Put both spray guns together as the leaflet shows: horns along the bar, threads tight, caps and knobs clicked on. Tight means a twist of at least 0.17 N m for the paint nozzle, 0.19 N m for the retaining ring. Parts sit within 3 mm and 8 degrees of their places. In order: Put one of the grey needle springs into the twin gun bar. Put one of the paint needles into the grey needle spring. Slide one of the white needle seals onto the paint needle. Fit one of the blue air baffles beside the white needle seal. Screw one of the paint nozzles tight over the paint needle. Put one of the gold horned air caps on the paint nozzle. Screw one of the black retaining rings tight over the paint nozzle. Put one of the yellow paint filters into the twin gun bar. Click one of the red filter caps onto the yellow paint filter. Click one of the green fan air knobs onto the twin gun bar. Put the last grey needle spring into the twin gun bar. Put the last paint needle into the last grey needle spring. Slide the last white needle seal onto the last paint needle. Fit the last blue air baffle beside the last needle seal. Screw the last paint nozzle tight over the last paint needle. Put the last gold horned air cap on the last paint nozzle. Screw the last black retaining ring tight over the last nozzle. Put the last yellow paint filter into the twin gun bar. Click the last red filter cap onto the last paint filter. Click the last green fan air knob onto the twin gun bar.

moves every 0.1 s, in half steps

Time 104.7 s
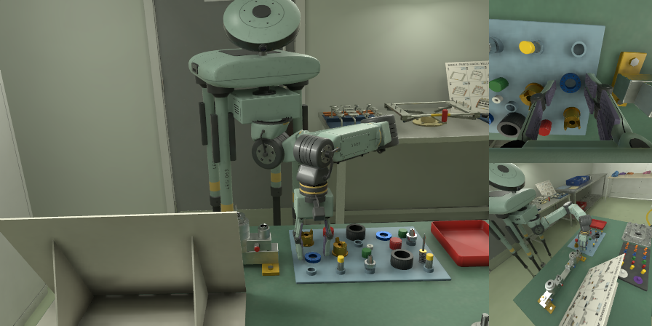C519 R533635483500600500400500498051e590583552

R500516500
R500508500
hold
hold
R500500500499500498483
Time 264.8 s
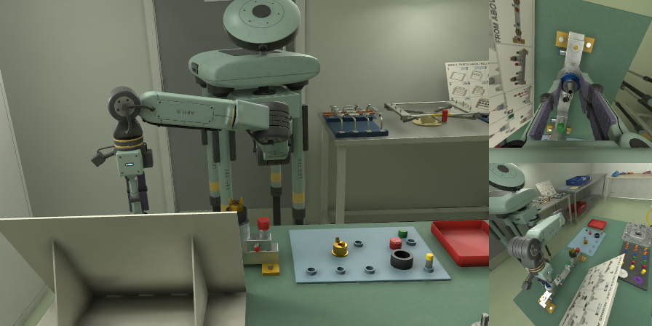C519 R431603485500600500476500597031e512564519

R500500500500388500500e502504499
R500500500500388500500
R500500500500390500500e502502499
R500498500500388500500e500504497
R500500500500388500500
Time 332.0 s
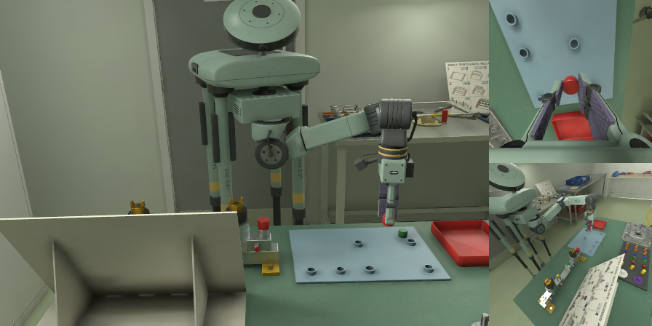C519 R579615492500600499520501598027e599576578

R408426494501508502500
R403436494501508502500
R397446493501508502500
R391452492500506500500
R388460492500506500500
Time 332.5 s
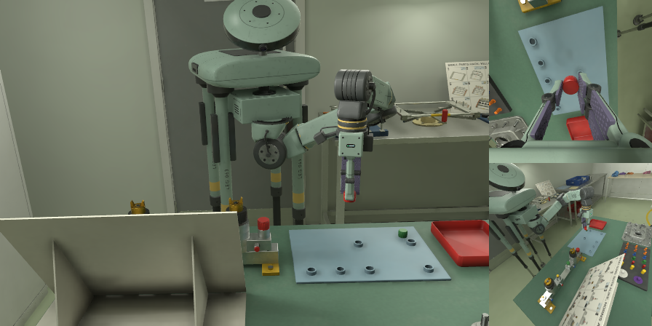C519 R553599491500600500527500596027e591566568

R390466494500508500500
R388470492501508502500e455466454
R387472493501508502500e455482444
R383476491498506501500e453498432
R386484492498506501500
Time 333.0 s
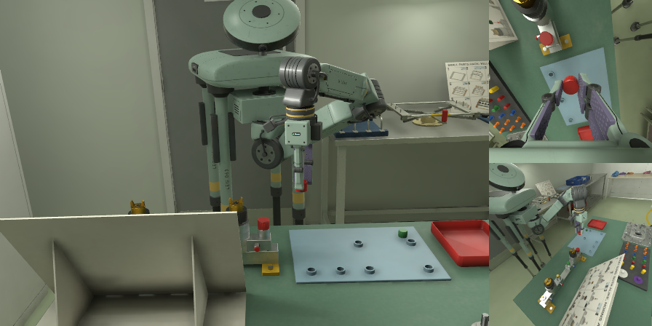C519 R524591489500600500533500595027e579560553

R386486492500508500500
R384488493500508500500e437494435
R381492493498508501500e432506429
R386496492500506503500e430504438
R384500493500508503500
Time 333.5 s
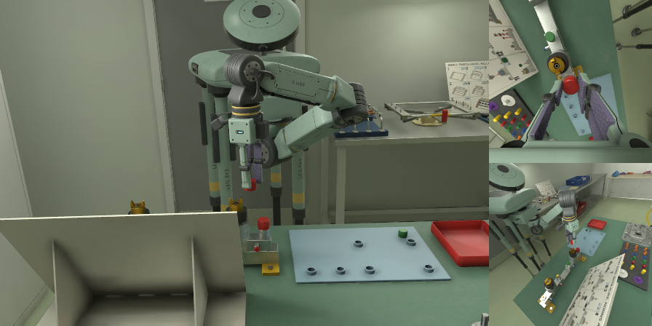C519 R494589487500600500539500592027e562559537

R381502493498508501500
R381508493498508501500
R383512491500506500500e407512449
R386520492498506501500e409528447
R388528492498508501500e414528456
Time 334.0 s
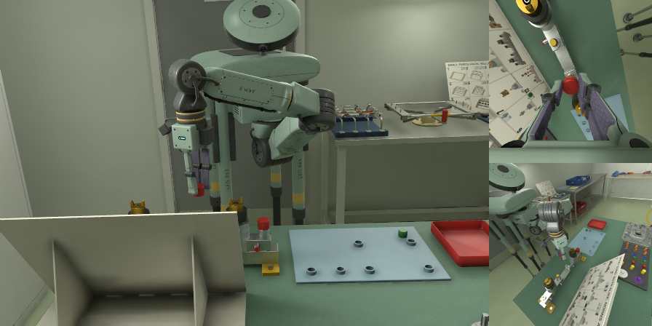C519 R464591485500600501544499590027e539560524

R400542493498508501500
R415554494498506501500
R449556494498504501500
R482546497
R499526498
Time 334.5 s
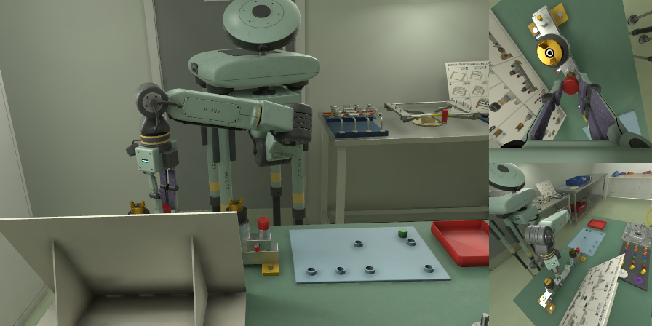C519 R446603484500600500549500587027e526566518

hold
R500502500
hold
R500502500
R502514499
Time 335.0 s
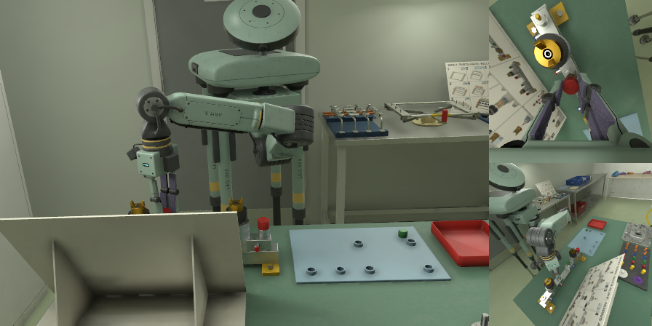C519 R446604484500600500549500587027e527567518

R500526500500500500490
R500532500
R500526500
R500520500
R500516500
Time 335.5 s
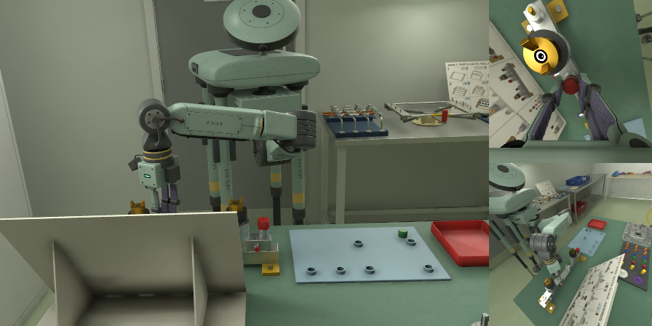C519 R446611484500600500549500587026e528570517

R500514500
R500514500
R500516500
R500520500
hold
hold
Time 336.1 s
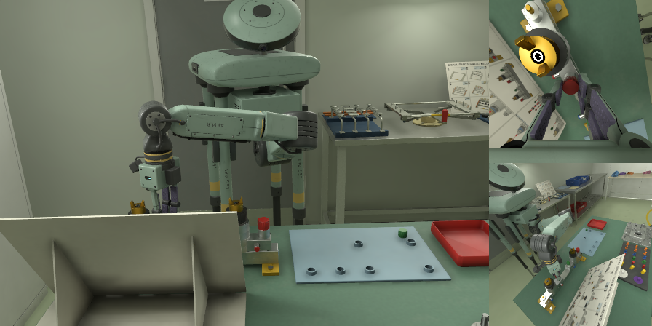C519 R447612484500600499548501587026e529570517

R500510500
R500504500
R500498500
R500496500
R500494500
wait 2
R500494500502502499511
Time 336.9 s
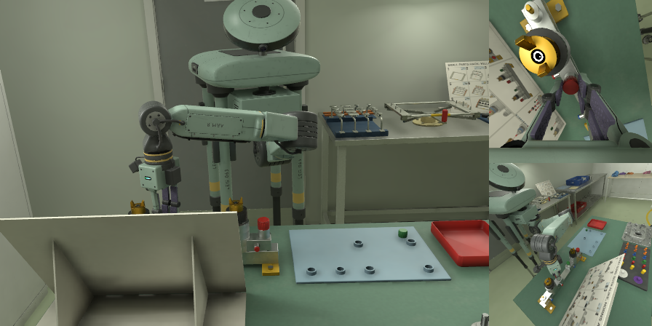C519 R447612484500600499548501587026e529570517

hold
hold
hold
R500488500
R500464500
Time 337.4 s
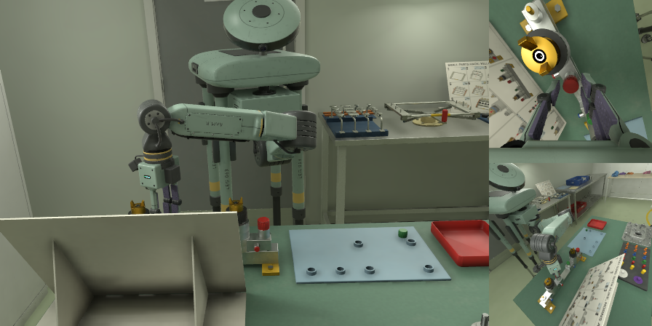C519 R447610484500600500549500587037e528570517

R514438502
R541422506
R573424511
R595444516
R608466516500500500496
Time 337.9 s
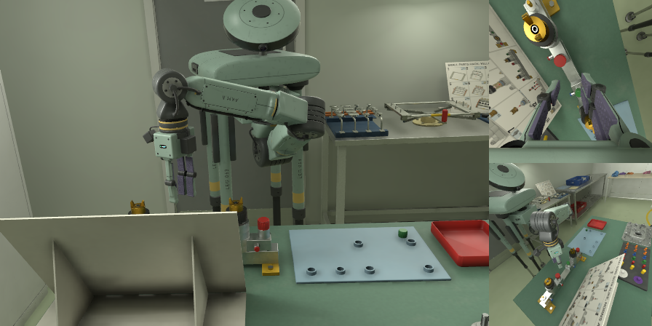C519 R459594486500600500549500587037e537563522

R616480517
R620490519
R620498519
R616502517
R619506517
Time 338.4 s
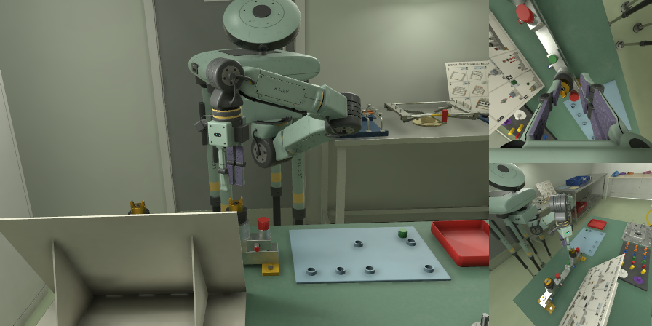C519 R489591490499600499549501587033e562564533

R620510519
R620514519
R616516517e574512569
R616518517e568502581
R617518519e564506582
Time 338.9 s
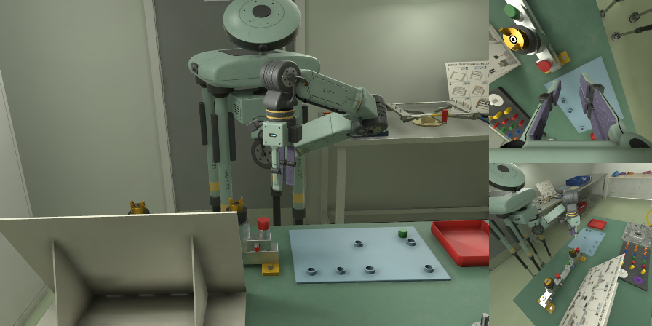C519 R519594495500600499549501587033e582569549

R617520519e556504586
R615522518e549506584
R615524518e542504584
R615526518e534504581
R613526517e531514570
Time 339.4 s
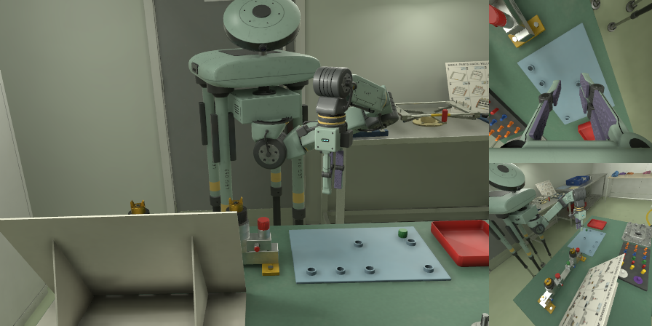C519 R549600500499600500549500587033e595571571

R613528517e525512570
R613530517e520506569
R612532518e516512559
R611536516e519528549
R605544516e512516547
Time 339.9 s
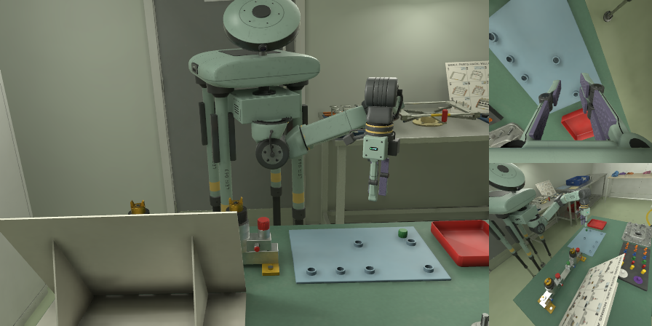C519 R578608504499600500549500587033e600575587

R602548515e506504546
R580546513e506510533
R547544508e508520519
R520536502
R503518500
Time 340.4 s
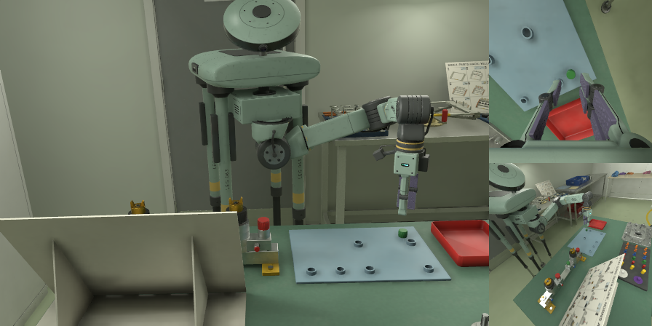C519 R595619506499600500549500587033e602579594

R500504500
hold
hold
R500524500
R500548500
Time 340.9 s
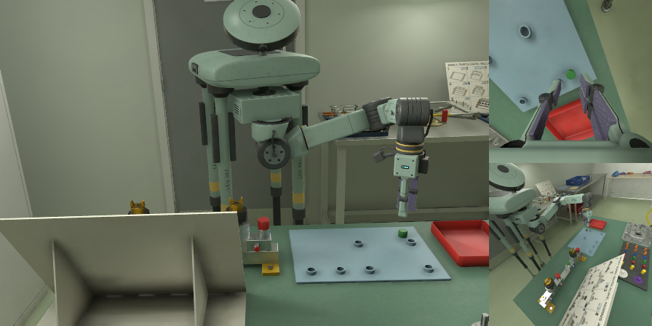C519 R595621507500600500549500587033e603580594

R500564500
R500560500
R500544500
R500528500500498500483
R500514500
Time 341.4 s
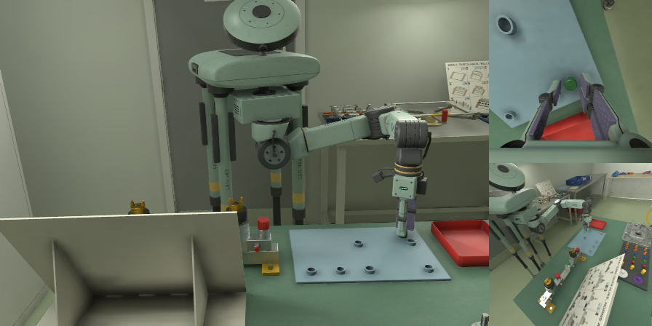C519 R595634506500600500549500587033e604586595

R500506500500500500500
hold
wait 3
R500500500500500500495
hold
hold
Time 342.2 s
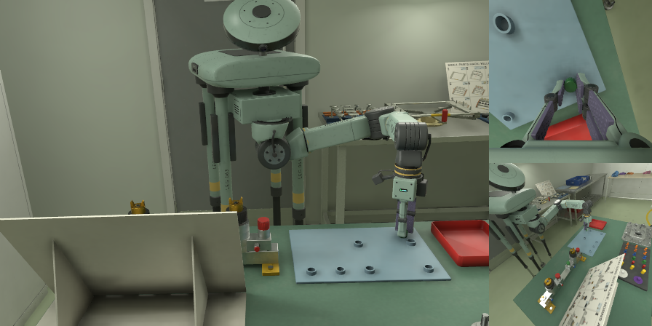C519 R595635506500600500549500587020e604587595

R500476500
R493452501
R463434496
R431436491500498500500
R410442487500496500500
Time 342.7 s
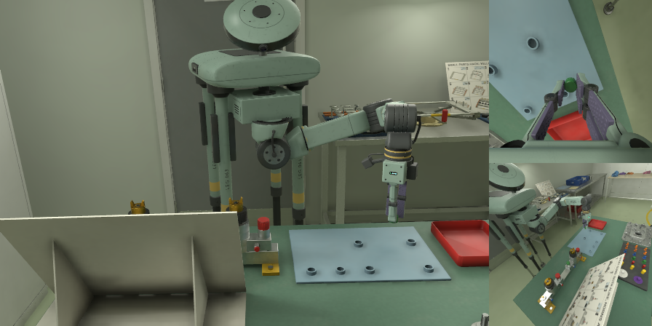C519 R586622505500600500548500588020e603580593

R400450488
R395456487501498502500
R392458487501498502500
R393462486500496500500
R393462486e471456454
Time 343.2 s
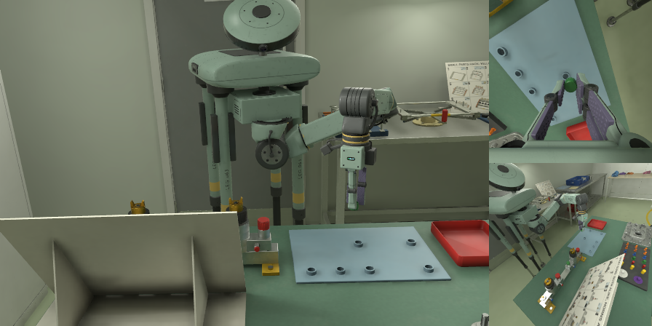C519 R559611502501600500545500589020e598571583

R389462486501498502500e467454449
R390464488501498502500e471476439
R391466485500496503500e472492427
R391468485e467492427
R389468486498498501500e460496419
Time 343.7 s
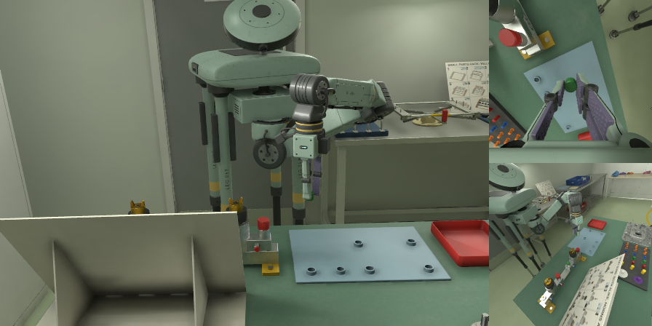C519 R530602499500600500543500590020e589564566

R392470487500498500500e453490422
R392470484500496500500e444482427
R391472485e439490424
R388472488498498501500e433492426
R386474486498498501500e427496425
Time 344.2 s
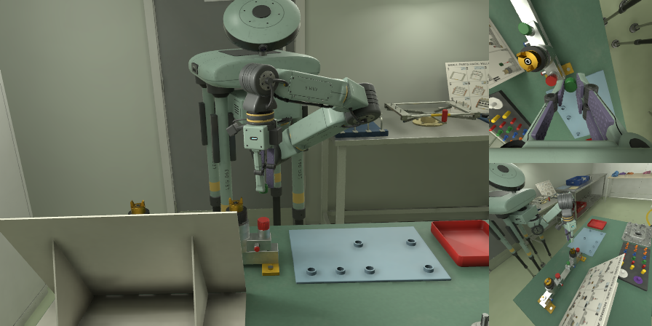C519 R502594495501600500541500591020e574561546

R386474486498496501500e420498426
R386476486
R391480485500496500500
R388480485e406492450
R386480486498498501500e402506448
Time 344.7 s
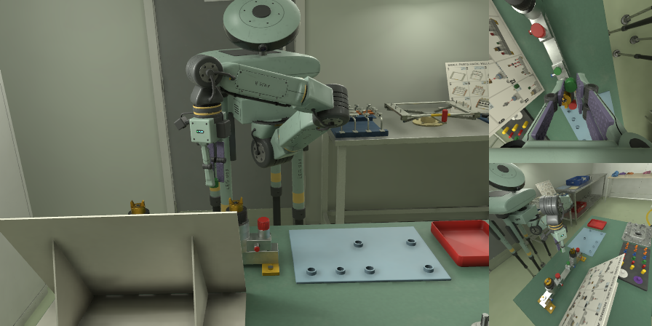C519 R473588492501600501538499592020e551558530

R388484485498498501500e399504458
R389486486498496501500
R389488486498496501500
R386494486
R385498485498498501500
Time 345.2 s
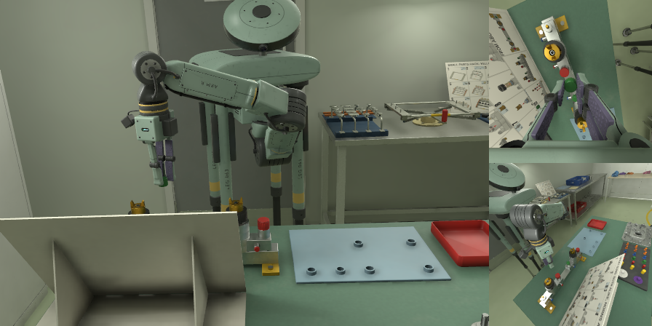C519 R444585488501600501536499593020e522558523

R388504485498496501500
R385512485
R393534486497498503500
R409554486497498503500
R443576489498498501500
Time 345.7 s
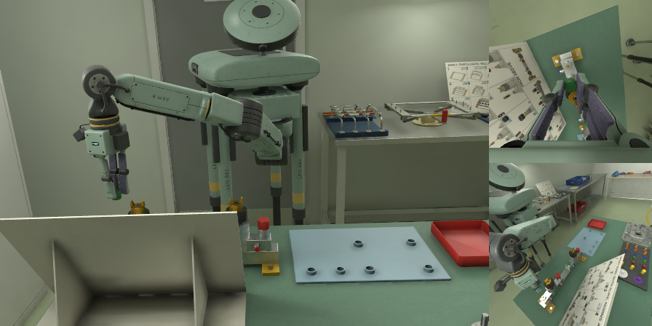C519 R417593485500600501534499594020e495562523

R472590494498498501500
R496578495
R503554497
R502528499
hold
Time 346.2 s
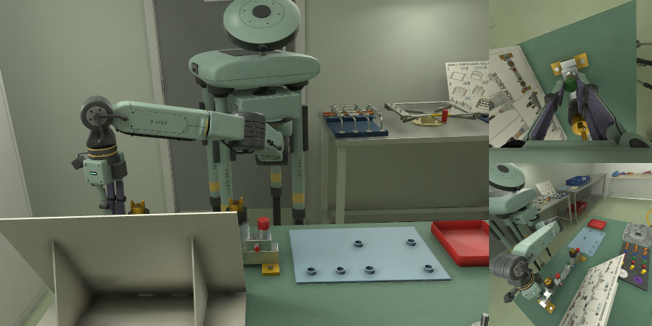C519 R415608485500600500533500594020e496569519

hold
hold
R500512500
R500522500500500500490
R500524500
R500518500
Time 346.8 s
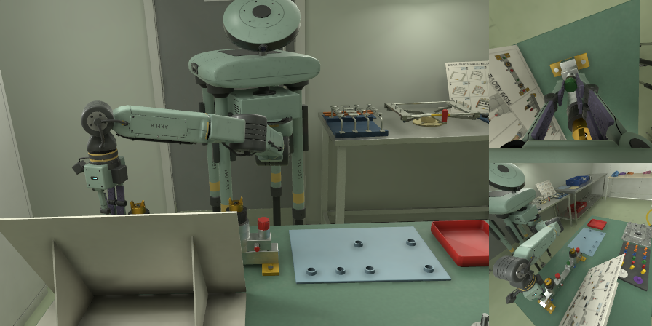C519 R416611485500600500533500594020e497571518

R500516500
R500514500
R499514498
R499514498
R499516498
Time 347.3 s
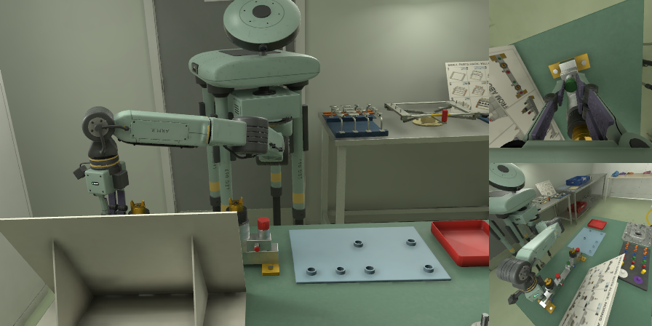C519 R416614485499600500533500594020e498572517

R499520498
R499522498
hold
R499510498
R499502498
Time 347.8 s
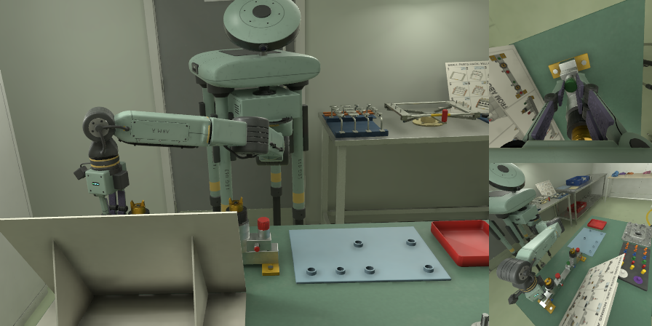C519 R416614485500600500533500594020e498572517

R499498498
R499494498
hold
hold
R499494498500500500511
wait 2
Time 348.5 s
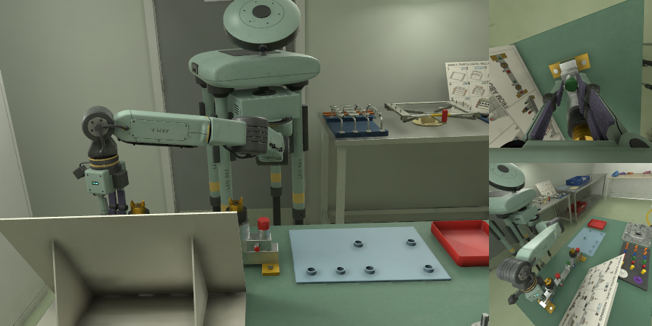C519 R416613485500600500533500594028e498572517

hold
R500488500
R500470500
R498444501
R498422501
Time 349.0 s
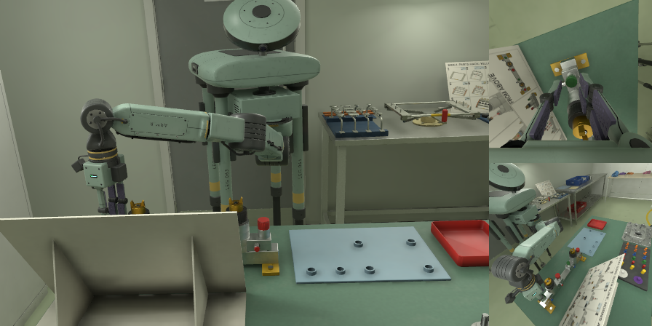C519 R415608485500600500533500594031e496569519

R502412512500500500540
R502416532500500500540
R502436557499500498540
R501460581499500498540
R501482597500500500540
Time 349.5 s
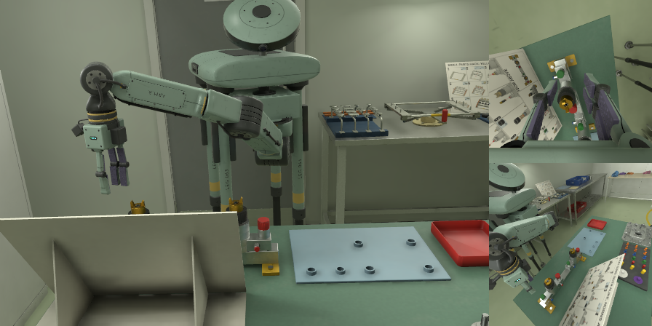C519 R416589495500600499533501594051e495560524

R503492603502500499540
R503498600502500499540e522498495
R502502596502500499532e515504493
R504504582e510502497
R502504563
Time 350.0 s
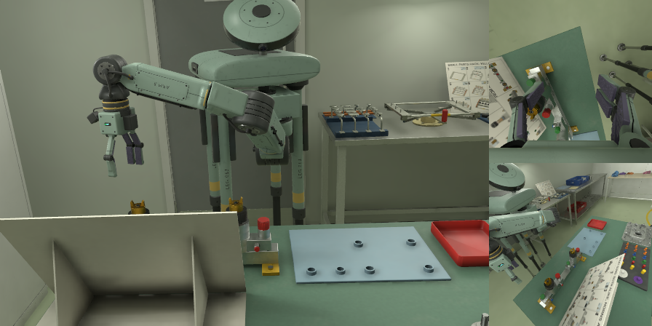C519 R416589520500600499533501594095e501558524

R500504538
R499502518
R501502504
hold
hold
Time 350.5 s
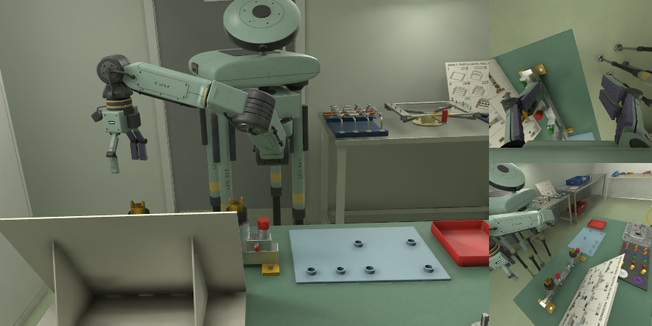C519 R417589525500600500533500594100e502558524

hold
hold
hold
hold
hold
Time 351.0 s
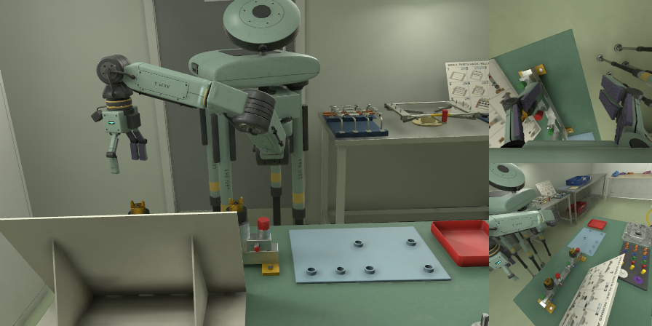C519 R417589525500600500533500594100e502558524

hold
hold
hold
hold
hold
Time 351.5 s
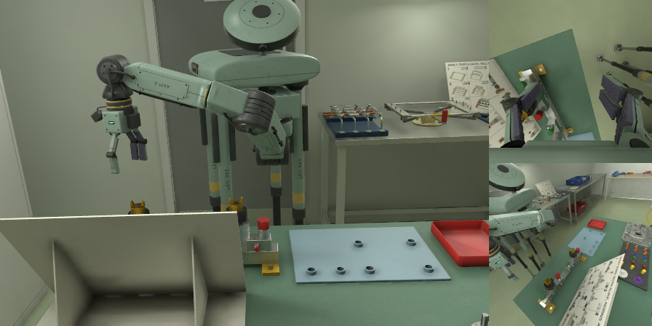C519 R417589525500600500533500594100e502558524

done
